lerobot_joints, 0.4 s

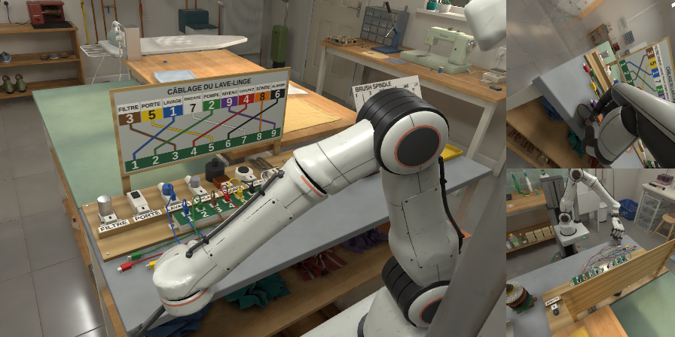R joints -66 17 120 -78 71 73, 399 325 11, 9 -43 -90, 100 5 7, 2, tips 25 50 154, 26 82 156, 9 64 89, -15 61 80, -31 59 72. Torso joints 401. Base. Camera -167 578 727, 70 -50 -51, -55 -83 6
{"j1.pos": -65.7, "j2.pos": 16.6, "j3.pos": 120.4, "j4.pos": -77.5, "j5.pos": 71.4, "j6.pos": 73.3, "grip.pos": 1, "thumb_x.pos": 24.8, "thumb_y.pos": 50.2, "thumb_z.pos": 154.5, "index_x.pos": 25.6, "index_y.pos": 82.1, "index_z.pos": 156.5, "middle_x.pos": 9.0, "middle_y.pos": 64.2, "middle_z.pos": 88.9, "ring_x.pos": -14.7, "ring_y.pos": 60.8, "ring_z.pos": 79.6, "little_x.pos": -31.4, "little_y.pos": 59.1, "little_z.pos": 72.0, "t1.pos": 400.8, "forward.pos": 0.0, "left.pos": 0.0, "turn_left.pos": 0.0}

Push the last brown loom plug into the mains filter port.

{"j1.pos": -69.2, "j2.pos": 27.7, "j3.pos": 111.3, "j4.pos": -83.3, "j5.pos": 87.5, "j6.pos": 60.2, "grip.pos": 0, "thumb_x.pos": 24.7, "thumb_y.pos": 56.2, "thumb_z.pos": 152.1, "index_x.pos": 26.5, "index_y.pos": 75.4, "index_z.pos": 153.5, "middle_x.pos": 9.1, "middle_y.pos": 64.3, "middle_z.pos": 88.8, "ring_x.pos": -15.0, "ring_y.pos": 61.2, "ring_z.pos": 79.4, "little_x.pos": -30.1, "little_y.pos": 58.7, "little_z.pos": 72.8, "t1.pos": 400.6, "forward.pos": -0.1, "left.pos": 0.1, "turn_left.pos": 0.0}
